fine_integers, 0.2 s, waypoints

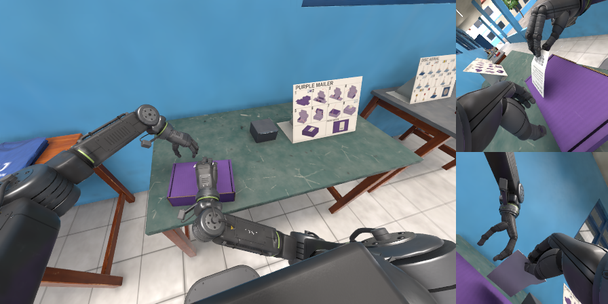R 458 -30 954, 81 -18 -56, 56 -3 83, 0, tips 13 37 104, 17 45 105, 4 45 105, -10 44 102, -24 42 92. L 564 29 914, 0 0 -100, 22 98 0, 43, tips 12 -12 105, 18 -67 105, 3 -68 105, -11 -68 102, -23 -70 92. Base. Camera 130 -21 1374, 65 -19 -74, -27 -96 0
45843,-3044,95441,16939,14894,7115,0,1296,3665,10364,1734,4527,10506,366,4536,10489,-1049,4378,10151,-2361,4237,9213,56352,2870,91380,-3436,-31215,39,4323,1227,-1160,10483,1800,-6730,10543,311,-6757,10549,-1085,-6793,10226,-2279,-6957,9198,0,0,0

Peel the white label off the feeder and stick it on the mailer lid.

45843,-3044,94841,16892,14600,7364,138,1315,4473,10062,1686,3764,10207,321,4185,10327,-1040,4414,10129,-2361,4234,9213,56435,2841,91305,-3390,-31215,21,4351,1236,-1137,10483,1797,-6744,10543,316,-6810,10543,-1083,-6812,10228,-2279,-6891,9197,-8,33,-8
